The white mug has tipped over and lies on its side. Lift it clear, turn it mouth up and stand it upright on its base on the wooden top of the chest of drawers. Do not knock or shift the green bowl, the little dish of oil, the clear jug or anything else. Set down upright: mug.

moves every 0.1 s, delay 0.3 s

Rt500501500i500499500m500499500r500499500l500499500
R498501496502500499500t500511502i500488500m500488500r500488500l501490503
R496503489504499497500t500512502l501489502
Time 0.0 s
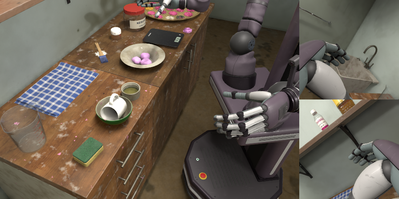C543 R500611520421520442439479577114t515476637i521609641m504609641r487610636l472611618e639584565 L549608362410531530537520591114t515524637i521391641m504391641r487390636l472389618e682585418

R492506479507499495500i500489500m500488500r500488500l500487501
R488509468511498493500t500507500m500495500r500495500l500495500
R483512458515498490500t500505500i500495500m500495500r500495500l500497500
R480514451518497488500t500504501i500498500m500499500l500499500
R479516446519497487500t500514502i500492500m500495500
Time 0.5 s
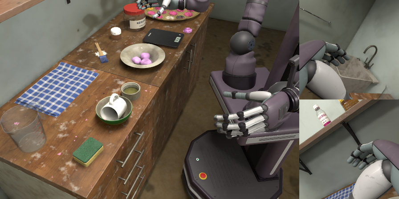C543 R498613514423528443437477574092t515489640i521595641m504595641r488595636l473596621e635580561 L549608362410531530537520591114t515524637i521391641m504391641r487390636l472389618e682585418

R479517444519496487500t500506501i500498500m500499500r500499500
R479518444519496487500t500511500i500495500m500497500
R479518445520496487500t500492499i500502500m500501500
R479519445520496487500i500502500
R479519445520497487500t500491499m500501500
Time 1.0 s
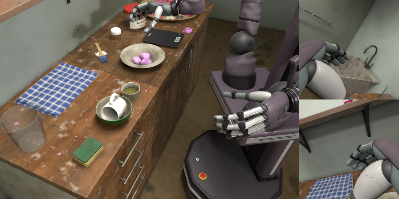C543 R490620494431553451430470565075t515500641i521589641m504591641r488593636l473595621e621572551 L549608362410531530537520591114t515524637i521391641m504391641r487390636l472389618e682585418

R479520446520497486500
R480520446519497487500
R480521448519496487500
R481521449519496487500
R481521451520496487500
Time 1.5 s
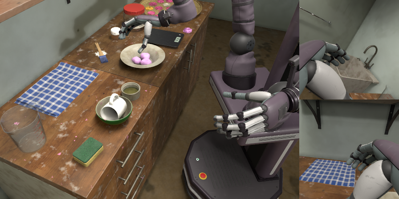C543 R482629472446578467421467553084t515493640i521591641m504592641r488592636l473595621e597570539 L549608362410531530537520591114t515524637i521391641m504391641r487390636l472389618e682585418

R482521453520497487500
R483521454519497487500
R483521456519497487500
R484521459519496487500e464530443
R485521461520496487500e468534441
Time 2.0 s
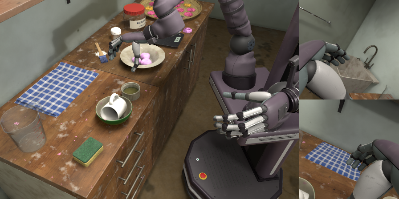C543 R474640450466594493412471538084t515493640i521591641m504592641r488592636l473595621e570577516 L548608362410531530537520591114t515524637i521391641m504391641r487390636l472389618e682585418

R486520464519496488500
R487520466519497488500
R489518471517497489500
R492516477515497490500
R494511484512498493500
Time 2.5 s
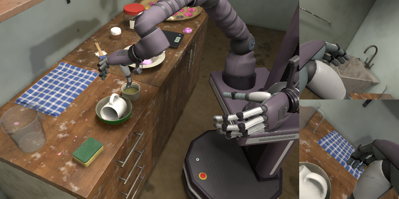C543 R469649436483597517406479527084t515493640i521591641m504592641r488592636l473595621e558588497 L548608362410531530537520591114t515524637i521391641m504391641r487390636l472389618e682585418

R496507490509499495500
R498504495505499497500
hold
hold
R501499500
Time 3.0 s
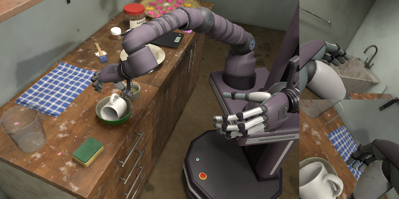C543 R466655428495593536403486521084t515493640i521591641m504592641r488592636l473595621e551605477 L548608361410531530537520591114t515524637i521391641m504391641r487390636l472389618e682585418

hold
hold
R505496497
R508496494
R509507493499500501500
R505523496498500501500
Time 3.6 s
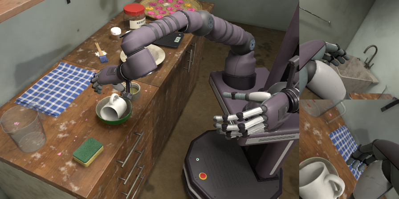C543 R466655427495593537403487520084t515493640i521591641m504592641r488592636l473595621e551607475 L548608362410531530537520591114t515524637i521391641m504391641r487390636l472389618e682585418

R500535499
R497538501
R497534501
R498527502
R498521502
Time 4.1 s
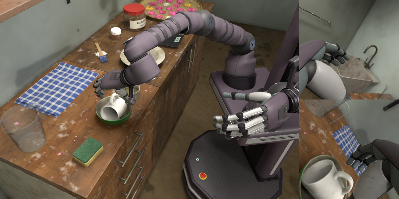C543 R468661425494593535403486520084t515493640i521591641m504592641r488592636l473595621e551607475 L548608362410531530537520591114t515524637i521391641m504391641r487390636l472389618e682585418

R499517502
R499510502
R500504501
hold
Rt500505500i500494500m500494500r500494500l500494500
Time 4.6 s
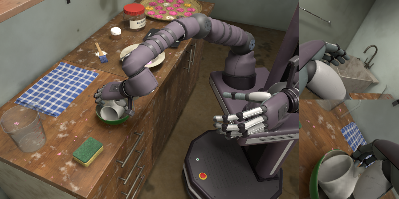C543 R466673425494594535403486520084t515493640i521591641m504592641r488592636l473595621e549611475 L548608362410531530537520591114t515524637i521391641m504391641r487390636l472389618e682585418

R501499501t500511500i500488500m500488500r500488500l500488500
Rt500511500i500488500m500488500r500488500l500488500
Rt500502500i500499500m500501500r500496500l500497500
Rt500515501i500494499m500501499
Rt501529499i499488498m500497498
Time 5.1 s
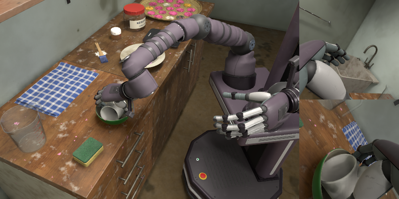C543 R466674425494594535403486520072t515498640i521585641m504584641r488584636l473585621e548611475 L548608362410531530537520591114t515524637i521391641m504391641r487390636l472389618e682585418

Rt502534497i499482497m500492498
Rt502531497i499481497
Rt502533496i499476496m500487498r500496500l500496500
hold
Rr500497500
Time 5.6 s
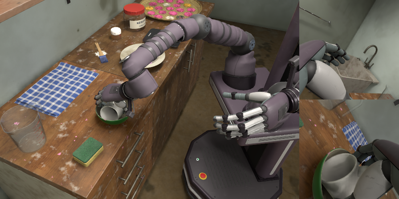C543 R466674425494594535403486520069t515502640i521586641m504586640r488582636l473585621e548611475 L548608362410531530537520591114t515524637i521391641m504391641r487390636l472389618e682585418

Rr500495499
hold
hold
hold
R502498502
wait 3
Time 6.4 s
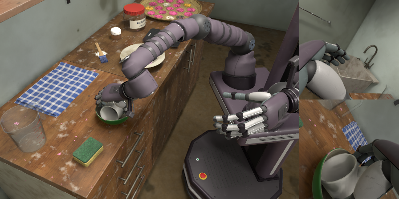C543 R466674425494594535403486520069t515501640i521585641m503584640r487578636l473581621e548611475 L548608362410531530537520591114t515524637i521391641m504391641r487390636l472389618e682585418

hold
R501492501
R501484501
R501472501
R501464501
R501459501
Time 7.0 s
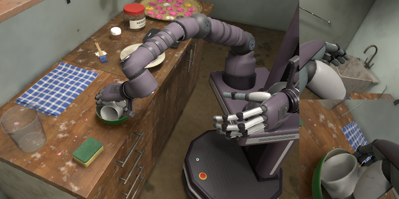C543 R467674425494594535403486520069t516501640i521585641m503584640r487578636l473581621e548611476 L548608362410531530537520591114t515524637i521391641m504391641r487390636l472389618e682585418

R501460501t500534496m501490499r500502501
R501466501
R501475501
R501485501t501533496m501490498r500498499
hold
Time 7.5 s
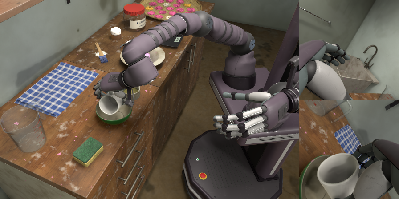C543 R467659425494594535403486520068t516502640i521585641m503583641r487577636l473581621e551608475 L548608362410531530537520591114t515524637i521391641m504391641r487390636l472389618e682585418

hold
hold
R497496502497499500500
R491495504493499501500
R482492506488499502500
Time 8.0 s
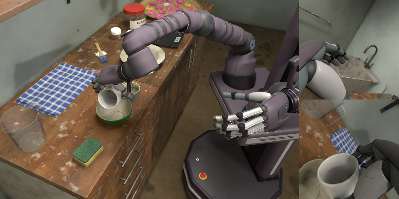C543 R467654425494594535403486520068t515502640i522585641m504583641r487577635l473581621e551607475 L548608362410531530537520591114t515524637i521391641m504391641r487390636l472389618e682585418

R475492508484498502500
R468491510480498503500
R463492511478497503500
R461494511476497503500
R461497511475497503500
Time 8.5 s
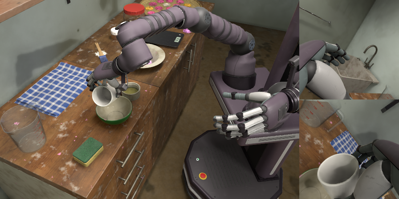C543 R460652426492597521403488520068t515502640i522585641m504583641r487577635l473581621e549606480 L548608362410531530537520591114t515524637i521391641m504391641r487390636l472389618e682585418

R462500512475498504500
R464503512475498504500
R466507511475497504500
R469510510475497503500e486512535
R472514509475497503500
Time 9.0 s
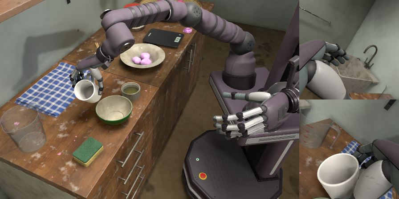C543 R443652428488598487402491520068t515502640i522585641m504583641r487577635l473581621e542607494 L548608362410531530537520591114t515524637i521391641m504391641r487390636l472389618e682585418

R476518508475497503500
R479522508475498504500
R483527507475498504500
R487533507477498503500
R490539506480498502500
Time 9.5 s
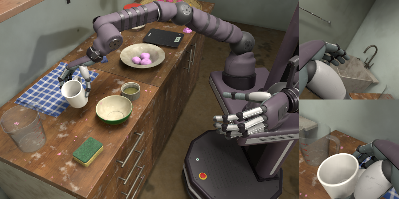C543 R430657430486587453402494518068t515502640i522585641m504583641r487577635l473581621e536613509 L548608362410531530537520591114t515524637i521391641m504391641r487390636l472389618e682585418

R494537504486498502500
R497533502
R500525501
R501518500
R501511501t503533496i498477496r501500501
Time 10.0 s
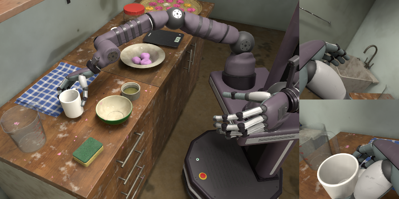C543 R425671431484569430402495517068t514502640i522585641m504583641r487577635l473581621e530625523 L548608362410531530537520591114t515524637i521391641m504391641r487390636l472389618e682585418

hold
hold
hold
Rt501517499i499488499m500495499
Rt499500500i500500501m500500501
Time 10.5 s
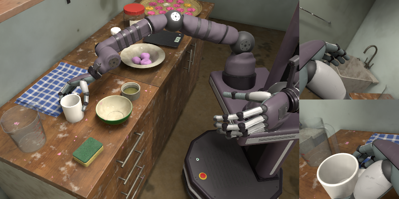C543 R424677431484568428402494517068t516502640i522585641m504583640r488577636l473581621e529629524 L548608362410531530537520591114t515524637i521391641m504391641r487390636l472389618e682585418

Rt499498500i500502500m500502500r500502500l500502500
Rt499497500i500504500m500504500r500505500l500505500
Rt499491500i500509500m500509500r500515500l500511500
Ri500507500m500507500
Rt500495500i499502500m500504500l500507500
Rl500504500
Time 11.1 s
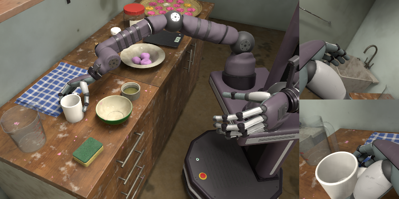C543 R424678431484568429402495517075t515498640i522588641m504586641r488581636l473585621e529629524 L548608362410531530537520591114t515524637i521391641m504391641r487390636l472389618e682585418

Rt500501500
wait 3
R501496502t500492500i500509500m500509500r500510500l500507500
R502491506
R503483512t500493499i500507499
R504475518l500502500
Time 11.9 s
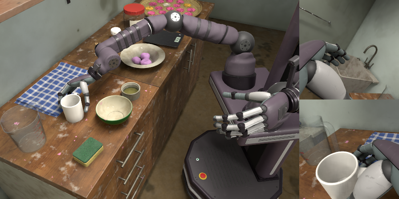C543 R425678431484568429402495517087t515491640i521593641m504592641r488593636l473595621e529629524 L548608362410531530537520591114t515524637i521391641m504391641r487390636l472389618e682585418

R504467524l500502500
R505461529l500502500e511479522
R506459529500500500500e512479522
R506461528
R505468523
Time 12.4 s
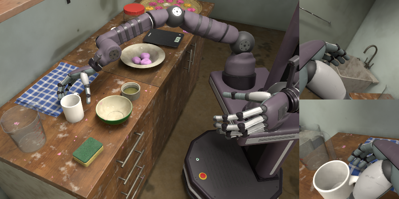C543 R425669437484568429402495517104t515483639i521601640m504601641r488602636l472604621e531625529 L548608362410531530537520591114t515524637i521391641m504391641r487390636l472389618e682585418

R503476518
R503485511
hold
R502496502
hold
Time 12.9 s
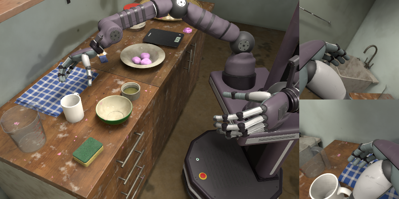C543 R427655447484568429402495517104t515483639i521602640m504601641r488602636l472605621e535618537 L548608362410531530537520591114t515524637i521391641m504391641r487390636l472389618e682585418

hold
hold
hold
hold
hold
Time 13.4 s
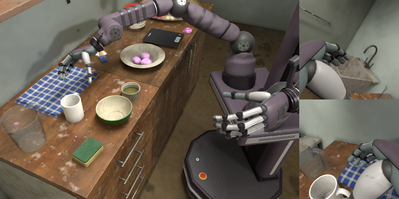C543 R427654448484568429402495517104t515483639i521602640m504601641r488602636l472605621e536617538 L548608362410531530537520591114t515524637i521391641m504391641r487390636l472389618e682585418

hold
hold
hold
hold
hold
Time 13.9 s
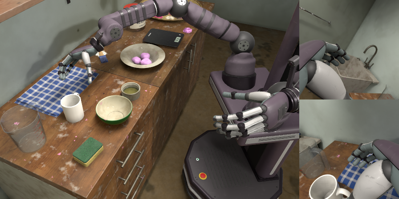C543 R427654448484568429402495517104t515483639i521602640m504601641r488602636l472605621e536617538 L548608362410531530537520591114t515524637i521391641m504391641r487390636l472389618e682585418

done
